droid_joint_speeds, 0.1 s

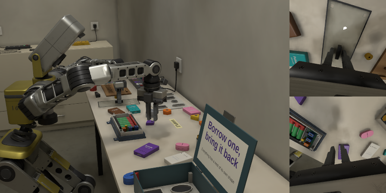R joints 124 29 -122 71 -57 88 -31, 529 -204 916, 0 0 -100, 90 -43 0, 18. L joints 88 78 -79 122 95 -98 55, 349 325 817, 0 0 -100, -18 98 0, 26. Torso joints 230. Base. Camera 516 -1533 1430, -1 95 -30, 100 0 -3

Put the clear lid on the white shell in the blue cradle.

[0.00, 0.00, 0.00, 0.00, 0.00, 0.00, 0.00, 0.84, 0.00, 0.00, 0.00, 0.00, 0.00, 0.00, 0.00, 1.00, 0.000, 0.000, 0.000, 0.00]
